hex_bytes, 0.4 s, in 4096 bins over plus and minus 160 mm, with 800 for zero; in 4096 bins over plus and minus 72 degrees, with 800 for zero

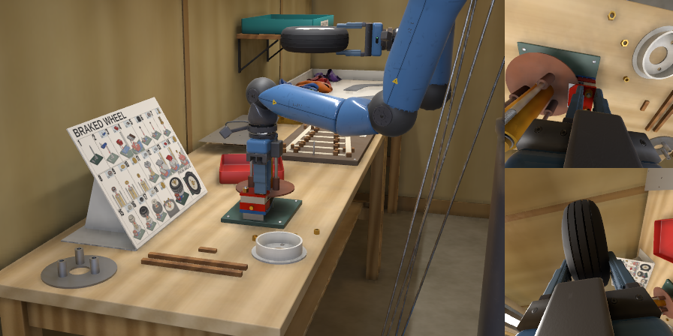R 263 154 1937, -99 0 16, 0 100 0, 68. L 22 459 1441, 0 100 0, -32 0 -95, 22. Camera 556, 0 28 96, 100 1 0

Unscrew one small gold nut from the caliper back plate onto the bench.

80080080080080080062F8008008007FF8007E4FFF
